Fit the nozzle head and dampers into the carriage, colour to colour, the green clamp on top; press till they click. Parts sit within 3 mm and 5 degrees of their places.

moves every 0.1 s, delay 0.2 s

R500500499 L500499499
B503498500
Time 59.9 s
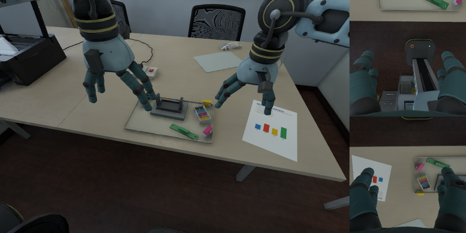C549 R548572329500600500402500519112t519434631i519566631m481566631r481434631e598519271 L470556317500600500598500481112t519566631i519434631m481434631r481566631e402515286

B512494500
B525487500
R503501502 L503501502 B537481500
B546476500
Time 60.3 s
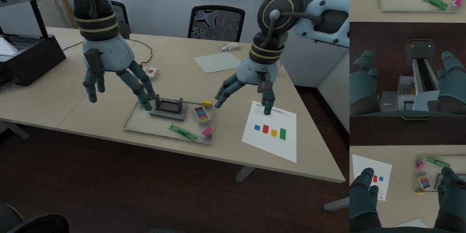C548 R548572329500600500402500519112t519434631i519566631m481566631r481434631e598519271 L470556317500600500598500481112t519566631i519434631m481434631r481566631e402515287

B551474501
B552473501
B549475500
B543478500
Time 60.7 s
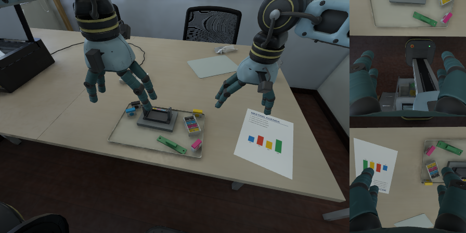C549 R548572329500600500402500519112t519434631i519566631m481566631r481434631e596519268 L470556317500600500598500481112t519566631i519434631m481434631r481566631e400515284

B534483500
B522489500
B509495500
hold
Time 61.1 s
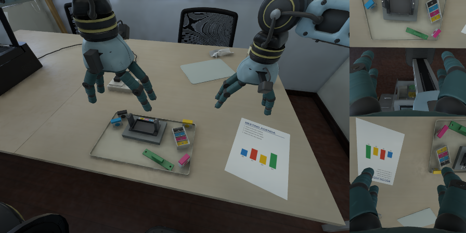C549 R548572328500600500402500519112t519434631i519566631m481566631r481434631e596519269 L470556316500600500598500481112t519566631i519434631m481434631r481566631e400515284

hold
hold
hold
hold
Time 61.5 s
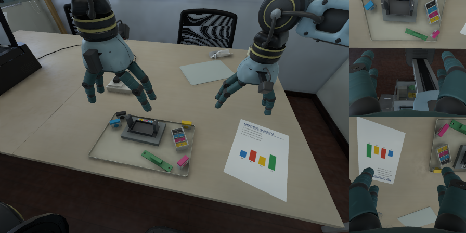C548 R548571329500600500402500519112t519434631i519566631m481566631r481434631e599519271 L470556317500600500598500481112t519566631i519434631m481434631r481566631e402515287

hold
hold
hold
hold
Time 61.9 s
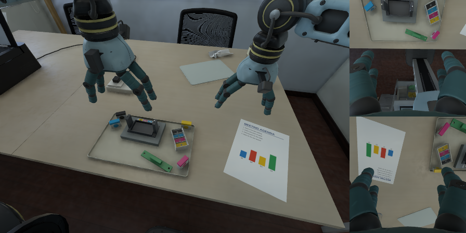C549 R548572329500600500402500519112t519434631i519566631m481566631r481434631e598519271 L470556317500600500598500481112t519566631i519434631m481434631r481566631e401515286

hold
R507500495 L508513504500498500500t500494500i500506500m500506500r500494500
R514499490 L516528508500495500500t500488500i500512500m500512500r500488500
R524499484 L526544514500491500500t500488500i500512500m500512500r500488500
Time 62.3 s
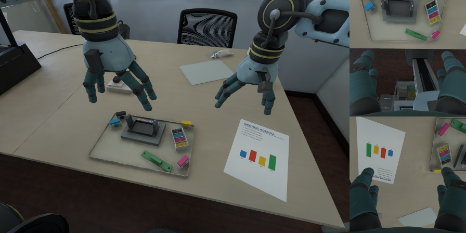C549 R548572329500600500402500519112t519434631i519566631m481566631r481434631e598519271 L470556317500600500598500481112t519566631i519434631m481434631r481566631e402515286

R530499481 L532553517500488500500t500489500i500511500m500511500r500489500
R529500481 L535559519501486500500t500489500i500511500m500511500r500489500e532503527
R524500484 L535561519501486500500t500496501i500506501m500506501r500494501e536505527
R514500490 L535562519501486499500t500484499i500526499m500526499r500474499e539508527
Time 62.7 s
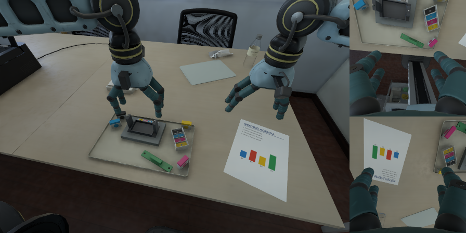C549 R556572324500600500402500519112t519434631i519566631m481566631r481434631e604520266 L479571322500600499600500491086t519551631i519448631m481448631r481552631e407516292

L535562520501486499500t500497499i500503499m500503499r500497499
R501499498 L535561520501486499500t500498499i500504499m500504499r500496499
L534560520502486499500t500505500i500492499m500492499r500508499
L530554517502487499500
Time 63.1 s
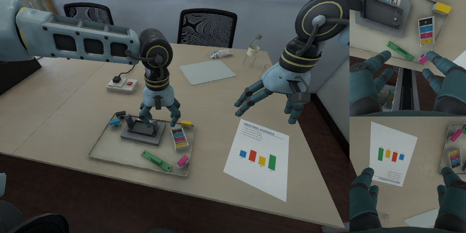C549 R561572321500600500402500519112t519434631i519566631m481566631r481434631e609521261 L491592329499600499600501508062t519540631i519462632m481462632r481538632e420518302

L526547514502490499500
L519536510501493499500
L513528507501496499500
L507516503
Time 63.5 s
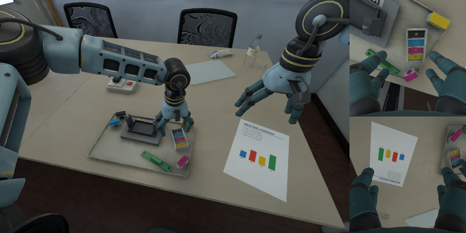C549 R561572321500600500402500519112t519434631i519566631m481566631r481434631e608521261 L501611335499600499598501522071t519544631i519456631m481456631r481544631e434526309

hold
hold
L499500499
hold
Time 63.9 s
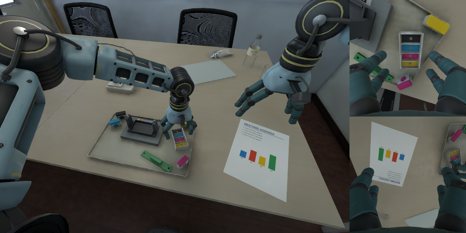C549 R561572321500600500402500519112t519434631i519566631m481566631r481434631e608521261 L503616337500600500597500525072t519544631i519456631m481456631r481544631e438530311

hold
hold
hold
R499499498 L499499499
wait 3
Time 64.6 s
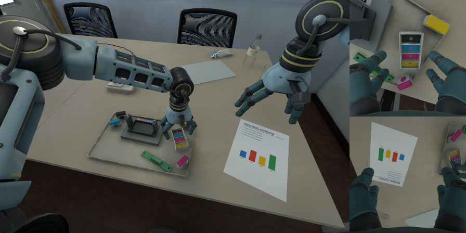C549 R561572321500600500402500519112t519434631i519566631m481566631r481434631e609521261 L503616337500600500597500525072t519544631i519456631m481456631r481544631e438530311

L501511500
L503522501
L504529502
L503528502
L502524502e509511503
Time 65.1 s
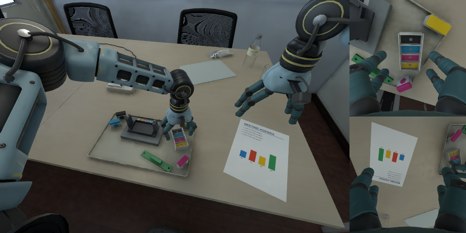C549 R561572321500600500402500519112t519434631i519566631m481566631r481434631e609521261 L504619337500600500597500525072t519544631i519456631m481456631r481544631e439531312

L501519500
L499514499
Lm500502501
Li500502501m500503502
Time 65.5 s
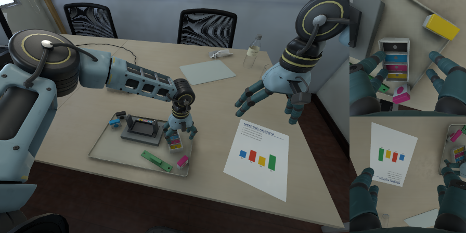C548 R561572321500600500402500519112t519434631i519566631m481566631r481434631e609521262 L505626339499600500597501525073t519544631i519455630m481454630r481544631e443535314

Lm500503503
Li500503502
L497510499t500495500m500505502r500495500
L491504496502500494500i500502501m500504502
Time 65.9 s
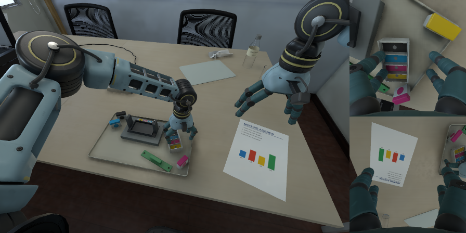C548 R561572321500600500402500519112t519434631i519566631m481566631r481434631e608521262 L505627339496600499597504524073t519544631i519454630m481454629r481544631e444536314

L485497494502500493500t500499500r500498500
L481498492502500492500t500494500i500513500m500515501r500489500
L483500493t500486498i500526497m500527497r500476497
L489501494t500480496i500533493m500534493r500469493
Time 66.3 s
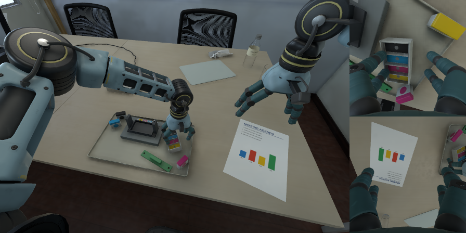C549 R561572321500600500402500519112t519434631i519566631m481566631r481434631e608521261 L502626337499600500597501524068t519540631i519456631m481457631r481540631e441534313

Lt500505500i500495500m500494500r500507500
Lt500512502i500483502m500483502r500515501
Li500479502m500479502r500516501
Li500482501m500483501r500509501
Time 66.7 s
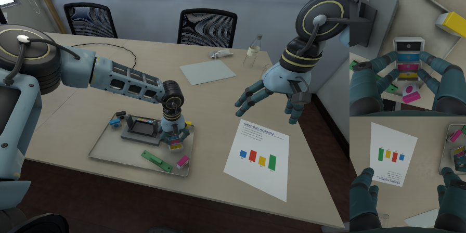C549 R561572321500600500402500519112t519434631i519566631m481566631r481434631e609521261 L499626336503600501597497524040t519531630i519474629m481474629r481528630e435533312

Lt500501500i500489500m500489500r500502500
L500500499501500499500i500495500m500499500r500499500
Li500504500m500505500
Li500507500m500507500
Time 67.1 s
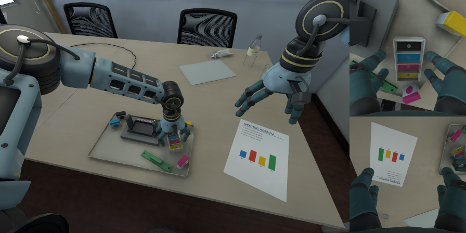C549 R561572321500600500402500519112t519434631i519566631m481566631r481434631e609521261 L499626336503600501597497524068t519539631i519454631m481454631r481540631e435533312

L500502499500500501500i500507500
L502507498499500503500
L502509498
L502509499
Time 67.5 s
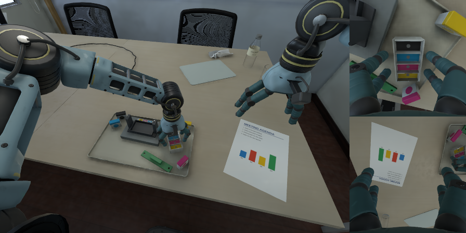C549 R561572321500600500402500519112t519434631i519566631m481566631r481434631e609521261 L499627336503600501597497524062t519539631i519460631m481460631r481539631e435533312

L500505499500500501500
hold
hold
hold
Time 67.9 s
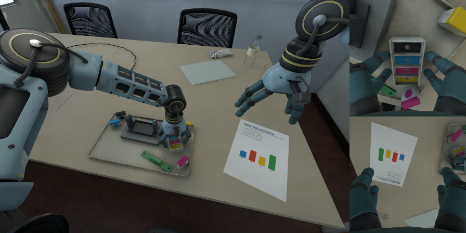C549 R561572321500600500402500519112t519434631i519566631m481566631r481434631e609521261 L500630335501600500597499524061t519539631i519461631m481461631r481539631e437535313

Lt500498500i500502500m500502500r500497500
Lt500488500i500512500m500512500r500488500
Lm500512500r500488500
Lt500488500i500512500m500512500r500488500
Lt500496499i500507499m500506499r500495499
Lt500490497i500518496m500517496r500485496
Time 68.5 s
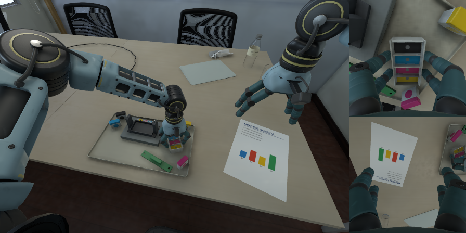C549 R561572321500600500402500519112t519434631i519566631m481566631r481434631e609521261 L500630335500600500597500524048t519531632i519467632m481467631r481532631e438535313

Lt500483494i500528491m500527491r500475492
Lt500482495i500528491m500527492r500474492
hold
L497487501500505500500
L492470503500513500500
L485454506500528500500
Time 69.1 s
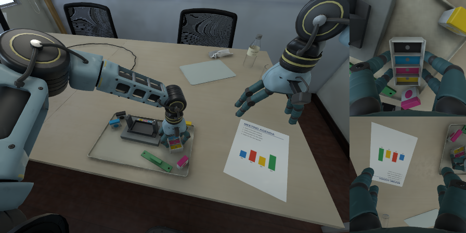C549 R561572321500600500402500519112t519434631i519566631m481566631r481434631e609521261 L500630335500600500597500524046t519530631i519468631m481469631r481531631e438535313

L478446508500543500500
L473445510500555500500e467484487
L470446512500560500500
L468449513500562501500
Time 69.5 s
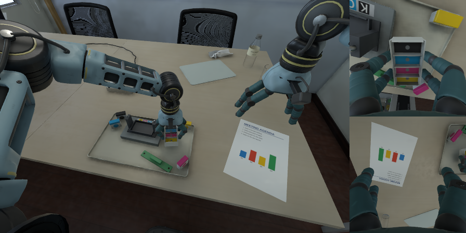C549 R561572321500600500402500519112t519434631i519566631m481566631r481434631e609521261 L496617337501600500600499497046t519530631i519468631m481469631r481531631e430530310

L467451513500562501500
L464455514500562501500
L462459515500562501500e475499488
L459474517500562501500e476504489
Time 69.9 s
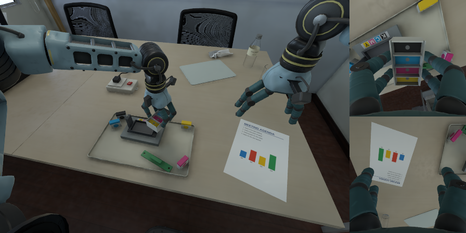C549 R561572321500600500402500519112t519434631i519566631m481566631r481434631e609521261 L485599342501600500573500432046t519530631i519468631m481469631r481531631e419527306

L458493517500561501500e478511492
L466523514500550501500e483518497
L477550510500535501500e491523503
L489563505500519501500e498525507
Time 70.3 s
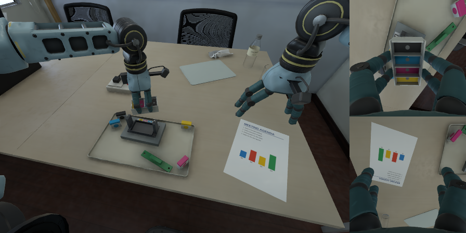C549 R561572321500600500402500519112t519434631i519566631m481566631r481434631e609521261 L472589347501600500508500400046t519530631i519468631m481469631r481531631e410528302

L496563501e502523508
L499552499e504518507
L500540498
L500525498
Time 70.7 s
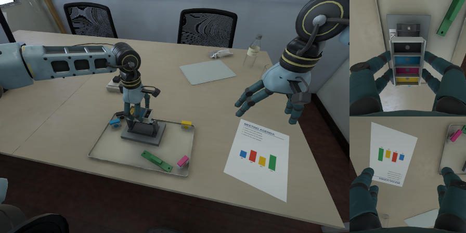C549 R561572321500600500402500519112t519434631i519566631m481566631r481434631e609521261 L466608350500600500476500403046t519530631i519468631m481469631r481531631e408536303

hold
hold
hold
hold
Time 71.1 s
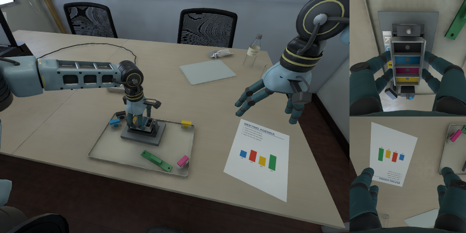C549 R561571321500600500402500519112t519434631i519566631m481566631r481434631e609521261 L466618350500600500476500403046t519530631i519468631m481469631r481531631e409539304

hold
hold
L501499499
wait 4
L500500499
L500501498500501500500
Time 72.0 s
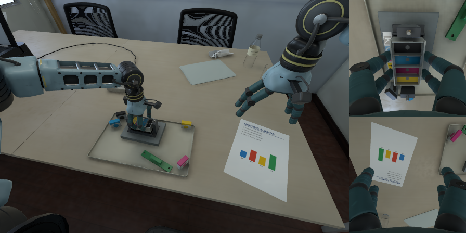C549 R561572321500600500402500519112t519434631i519566631m481566631r481434631e609521261 L466619350500600500477500403046t519530631i519468631m481469631r481531631e409539304

L500504498
L500505498
L500506499
L500506499
L500506499
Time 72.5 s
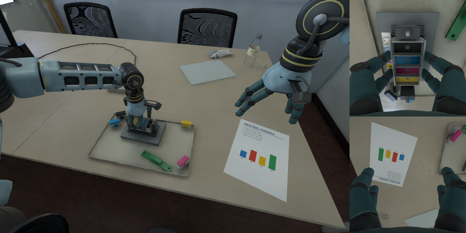C549 R561571321500600500402500519112t519434631i519566631m481566631r481434631e609521261 L466620350500600500476500403046t519530631i519468631m481469631r481531631e409540305

L500507499
L500506499
L500506499
L500506499
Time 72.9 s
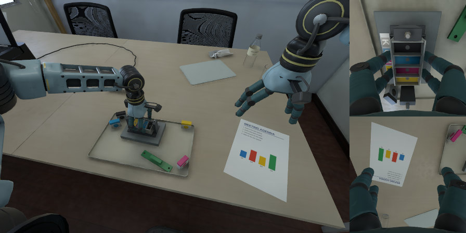C549 R561572321500600500402500519112t519434631i519566631m481566631r481434631e609521261 L466622350500600500476500403046t519530631i519468631m481469631r481531631e409541305

L500508499
L500510499
L500500500
hold
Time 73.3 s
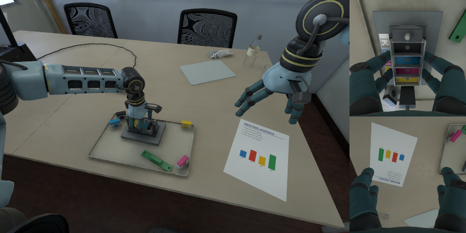C548 R561571321500600500402500519112t519434631i519566631m481566631r481434631e609521262 L466623350500600500476500403046t519530631i519468631m481468631r481530631e410542306

hold
L500500499
hold
hold
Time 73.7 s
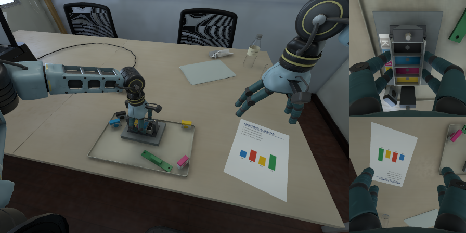C549 R561572321500600500402500519112t519434631i519566631m481566631r481434631e609521261 L466623350500600500476500403046t519530631i519468631m481469631r481531631e410542305

Lt500490498i500515497m500515497r500485497
Lt500499500i500501500m500501500r500499500
Lt500502500i500498500m500498500r500502500
Lt500504500i500496500m500496500r500504500
Lt500506500i500494500m500494500r500506500
Lt500506500r500506500
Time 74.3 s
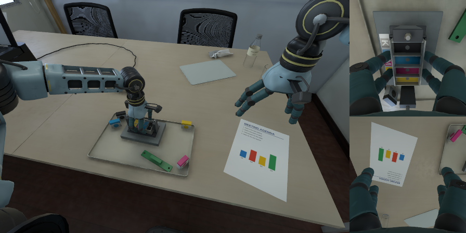C549 R561571321500600500402500519112t519434631i519566631m481566631r481434631e609521261 L466623350500600500476500403050t519533631i519466631m481466631r481533631e410542305

Lt500503500i500497500m500497500r500504500
L499499498
L500492498
L500477499500498500500
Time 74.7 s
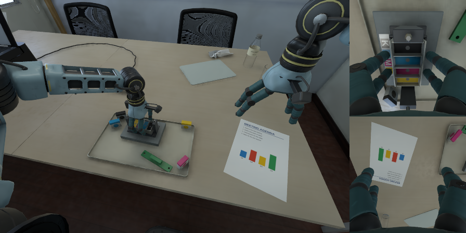C549 R561571321500600500402500519112t519434631i519566631m481566631r481434631e609521261 L466623350500600500476500403060t519538631i519461631m481462631r481538631e410542305

L507462499500491500500
L520452500500478500500
L535456500500464500500
L547472500500453500500e536482513
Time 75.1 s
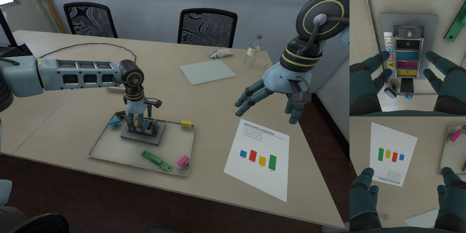C549 R561571321500600500402500519112t519434631i519566631m481566631r481434631e609521261 L467615349500600500481500402061t519538631i519461631m481462631r481539631e409540304

L554490500500446500500
L557505500500443500500
L557515500500442500500
L556521500501443499500
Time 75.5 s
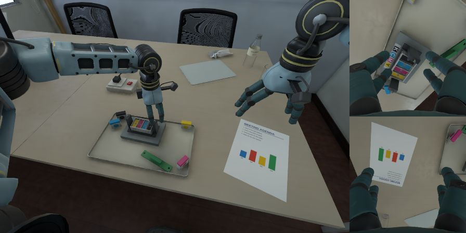C549 R561572321500600500402500519112t519434631i519566631m481566631r481434631e609521261 L483606350500600500536500407061t519538631i519461631m481462631r481539631e419534308

L553524500501445499500e553510510
L548525500501449499500e550511506
L540524500501458499500
L529522500501471499500
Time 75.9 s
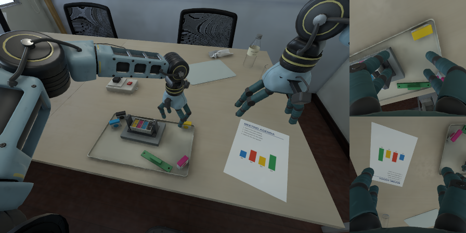C549 R561572321500600500402500519112t519434631i519566631m481566631r481434631e609521261 L502613351499600499586500449061t519538631i519461631m481462631r481539631e437535313

L517517500501484499500
hold
hold
hold
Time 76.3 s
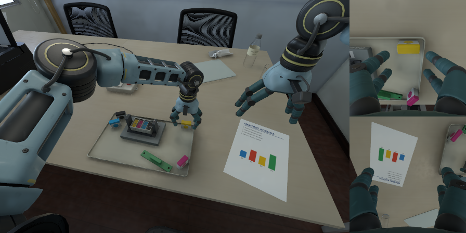C549 R561571321500600500402500519112t519434631i519566631m481566631r481434631e608521261 L512620351500600500598500480061t519538631i519461631m481462631r481539631e449539314

L500500499
L500500499500500500500
hold
hold
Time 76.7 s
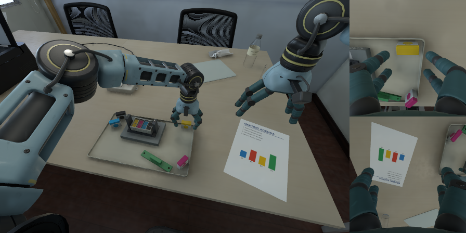C549 R561571321500600500402500519112t519434631i519566631m481566631r481434631e609521261 L512621351500600500598500481061t519538631i519461631m481462631r481539631e450540314

hold
hold
L498499499
hold
L498500499
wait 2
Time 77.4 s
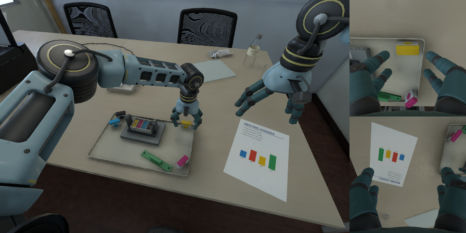C549 R561571321500600500402500519112t519434631i519566631m481566631r481434631e608521261 L512621351500600500598500481061t519538631i519461631m481462631r481539631e450540314

L499507500
L500515500500499500500
L500519500
L500516500
L499510499
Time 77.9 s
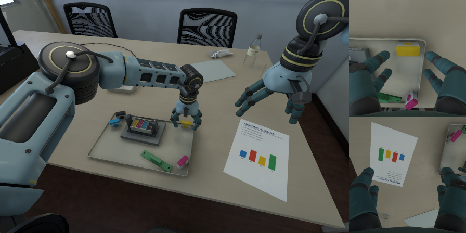C549 R561571321500600500402500519112t519434631i519566631m481566631r481434631e608521261 L512623351500600500598500481061t519538631i519461631m481462631r481539631e450541314

hold
hold
hold
hold
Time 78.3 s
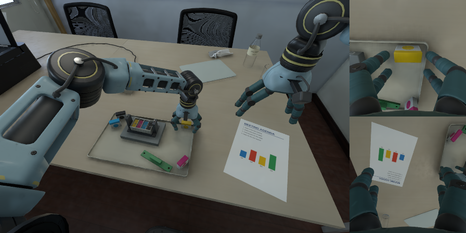C549 R561571321500600500402500519112t519434631i519566631m481566631r481434631e608521261 L512627351500600500598500482061t519538631i519461631m481462631r481539631e451543314

Lt500488500i500512500m500512500r500488500
hold
Lt500488500i500512500m500512500r500488500
Lt500490500i500512500m500512500r500488500
Lt500489497i500518495m500517495r500484495
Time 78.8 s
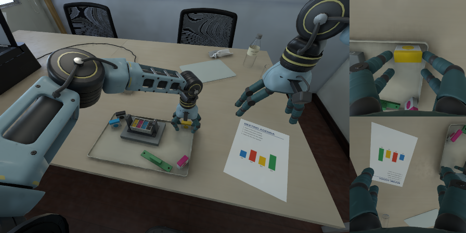C549 R561571321500600500402500519112t519434631i519566631m481566631r481434631e608521261 L512628351500600500598500482044t519529631i519469631m481469631r481531631e451543314

Lt500478491i500537484m500532485r500469486
Lt500468484i500549471m500539474r500461475
Lt500469485m500527481r500472482
L499490499500499500500t500466484i500551469m500524484r500476484
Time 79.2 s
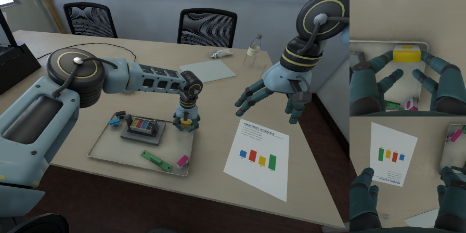C549 R561571321500600500402500519112t519434631i519566631m481566631r481434631e608521261 L512627351500600500598500482038t519526631i519472632m481490627r481511627e451543314

L498475499500498500500i500551468
L492457499500491500500i500551469
L483444499500481500500
L469442499500468500500
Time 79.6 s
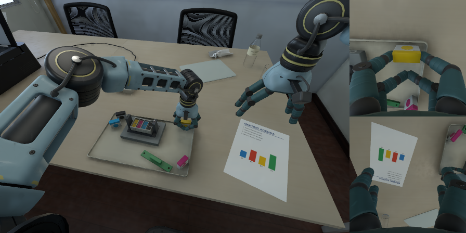C549 R561571321500600500402500519112t519434631i519566631m481566631r481434631e608521261 L512625351500600500599500483037t519525630i519472632m481496624r481505624e450542314

L455450498500456500500e460465489
L442465499500448500500e453470486
L435481498499444500500
L431496498499442500500e446495486
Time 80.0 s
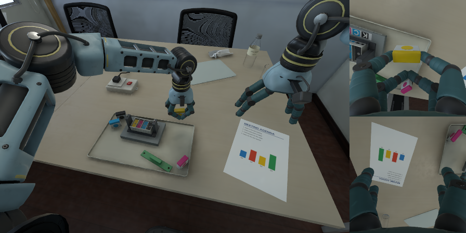C549 R561571321500600500402500519112t519434631i519566631m481566631r481434631e608521261 L503606351500600501599499514037t519525630i519472632m481496624r481506625e440530312

L431507498499441500500e445508486
L435515498499445500500e448518487
L443519498499452501500e456523488
L456521498499464501500e468522491
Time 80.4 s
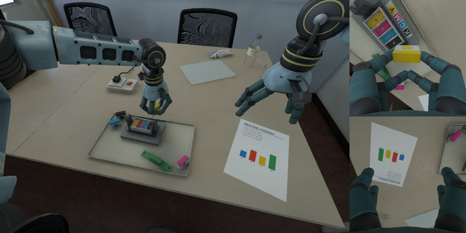C549 R561571321500600500402500519112t519434631i519566631m481566631r481434631e609521261 L481603351501600501569499573037t519525630i519472632m481496624r481506625e421526306

L470521499500477501500
L483517499500488501500
hold
L498503499
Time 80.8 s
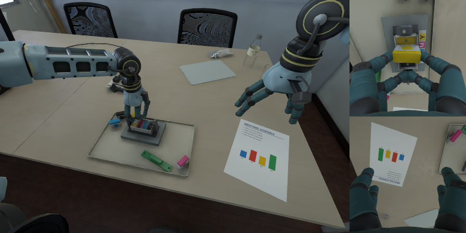C549 R561571321500600500402500519112t519434631i519566631m481566631r481434631e609521261 L465609350501600500527499596037t519525630i519472632m481496624r481506625e408533302

L500500499
hold
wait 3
L501499499
hold
